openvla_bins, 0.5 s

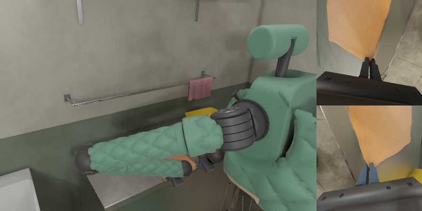R 252 383 1486, -35 51 79, -41 -84 36, 6. L 56 428 1367, -36 51 78, 41 84 -36, 5. Base. Camera 948, 3 -92 -40

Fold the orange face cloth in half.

127 127 128 127 128 128 1 128 127 128 128 128 128 0 128 128 128
